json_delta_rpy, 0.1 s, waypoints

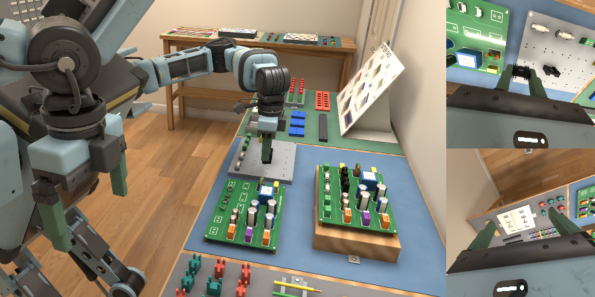R 380 -282 1119, 0 0 -100, 0 100 0, 110. L 491 287 938, 0 0 -100, -11 99 0, 33. Base. Camera 664 -590 1423, -29 83 -47, 94 33 2

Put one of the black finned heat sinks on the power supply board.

{"right": {"position": {"x": 0.3, "y": -0.3, "z": -0.6}}, "left": {"position": {"x": -6.8, "y": -67.6, "z": 6.8}, "rotation": {"roll": 0.0, "pitch": 0.1, "yaw": -0.1}, "grip": 0.25}, "base": {"forward": 0.1, "left": 0.2, "turn_left": 0.0}}
